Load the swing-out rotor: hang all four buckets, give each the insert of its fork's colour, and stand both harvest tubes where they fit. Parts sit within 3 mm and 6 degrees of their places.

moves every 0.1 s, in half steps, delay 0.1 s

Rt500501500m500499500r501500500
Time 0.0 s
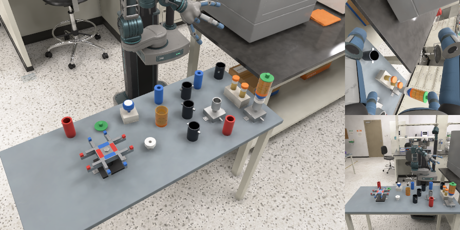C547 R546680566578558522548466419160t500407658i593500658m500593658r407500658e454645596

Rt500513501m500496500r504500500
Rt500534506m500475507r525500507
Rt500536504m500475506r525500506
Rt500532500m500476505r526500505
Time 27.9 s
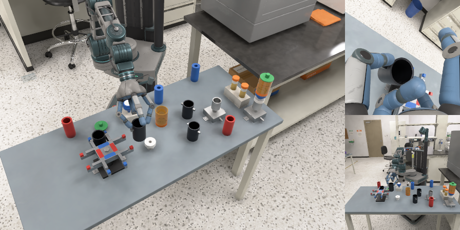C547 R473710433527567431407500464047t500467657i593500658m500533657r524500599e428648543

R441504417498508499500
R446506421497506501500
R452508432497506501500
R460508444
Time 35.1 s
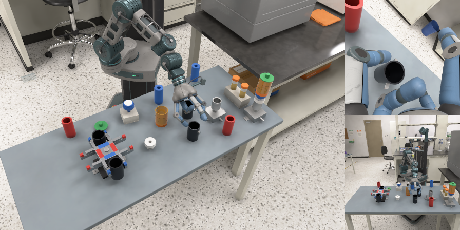C547 R530735463540565435415500448063t500459657i593500658m500541657r524500599e457653541

R499534502
R499526502
hold
R500504500
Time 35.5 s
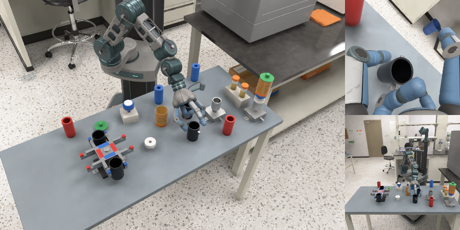C547 R530742463540565435415500448063t500459657i593500658m500541657r524500599e460655539

hold
hold
Rt500508500m500491500
hold
hold
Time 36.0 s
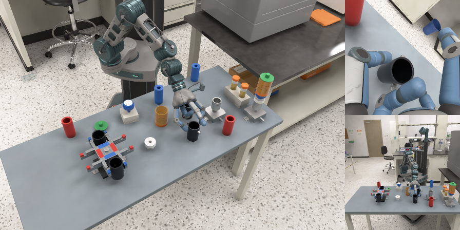C547 R530742463540565435415500448055t500463657i593500658m500537657r524500599e460655539

Rt500503500
Rt500503500
Rt500505500m500497500
Rt500505500m500495500
Rt500505499m500494500
Rm500492499
Rt500504497m500491497
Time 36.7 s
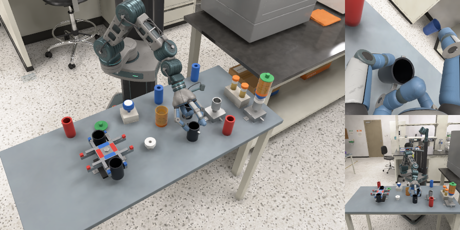C547 R531742463540565435415500448047t500468658i593500658m500534659r524500599e460655539

hold
hold
hold
R500482500
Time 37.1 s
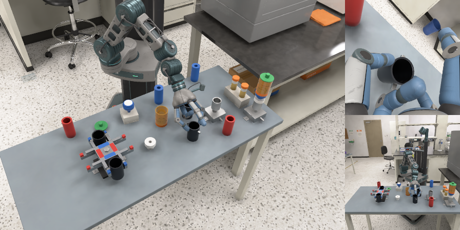C547 R530742463540565435415500448047t500467657i593500658m500533658r524500599e460655539

R498462499
R494440498
R487428495
R472418488500504500500
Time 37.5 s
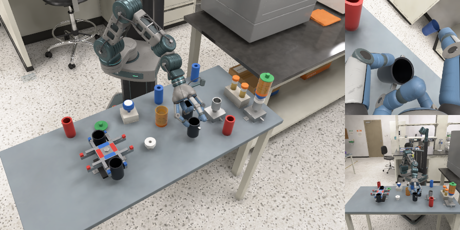C547 R530733462540565435415500448047t500467657i593500658m500533658r524500599e457653541

R454414481500506500500
R432426471500508500500
R415442465500508500500
R406460461500508500500
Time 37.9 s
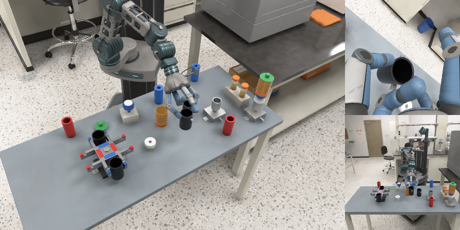C547 R518717458537565433412500452047t500467657i593500658m500533658r524500599e446649545

R400472460500508500500
R398486459500510500500
R397494457500510500500
R399498458500510500500
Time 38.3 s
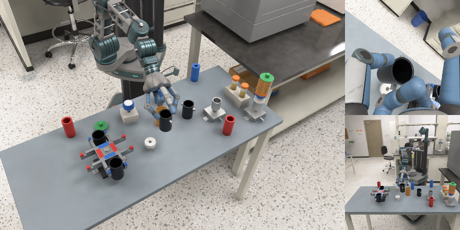C547 R497712449532565431410500457047t500467657i593500658m500533658r524500599e435647547

R397498457500510500500
R400500460500508500500
R405502463500506500500
R417504465500506500500
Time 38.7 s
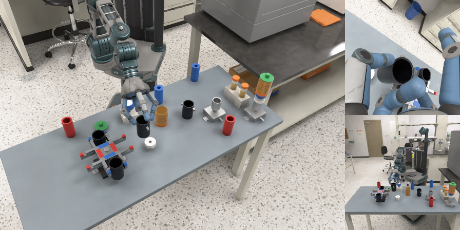C547 R476712440528565429407500463047t500467657i593500658m500533658r524500599e427647547

R430504471
R446506478
R460508486
R480506492500502500500
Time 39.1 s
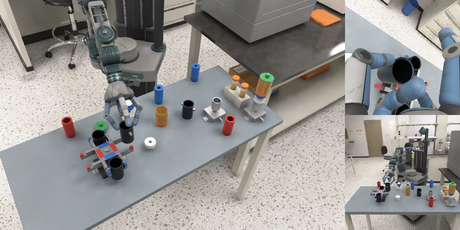C547 R462714435526565429406500465047t500467657i593500658m500533658r524500599e422648546

R494500498
hold
hold
hold
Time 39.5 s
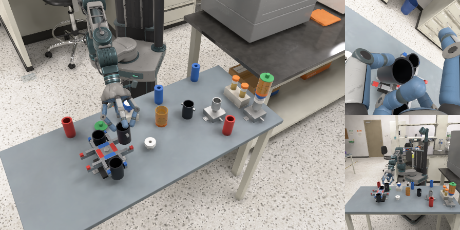C547 R460714434526565429406500466047t500467657i593500658m500533658r524500599e422648545

R502506501499502502500
R501514503
R501522503499502502500
R499526502
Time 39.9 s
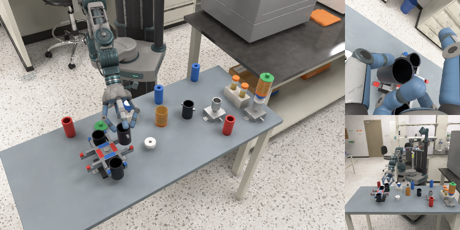C547 R460716434525565428406499467047t500467657i593500658m500533658r524500599e422648545

R500532500
R500536500
R500538500
R500538500
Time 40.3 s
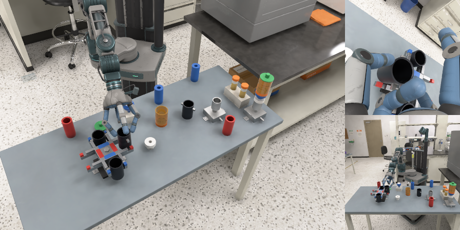C547 R460723434524565428406498467047t500467657i593500658m500533658r524500599e423649543

R500538500e498512484
R500534500
R499528502
R501524503
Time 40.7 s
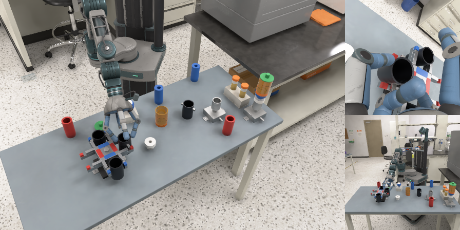C547 R460731434524565428406498467047t500467657i593500658m500533658r524500599e423651539

R502518501
R497512501
R500506500
hold
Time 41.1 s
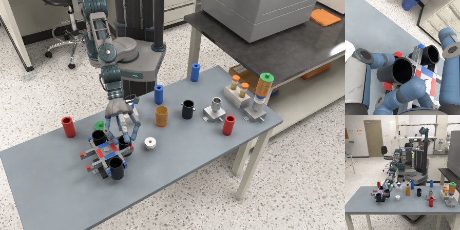C547 R460734434524565428406498467047t500467657i593500658m500533658r524500599e424652538

hold
R500502500
Rt500495500m500508500
Rt500491500m500514500
Rt500488500m500514499
Rt500496500m500512500
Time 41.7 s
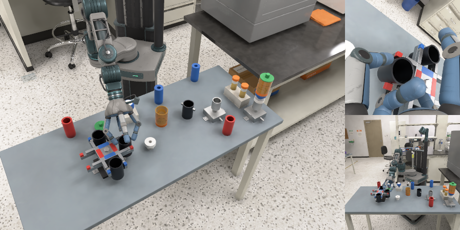C547 R461735434524565428406498467055t500463657i593500658m500537658r524500599e424652537

Rt500502500m500511501
Rt500505500m500504502
Rt500504500m500496503
Rm500490503
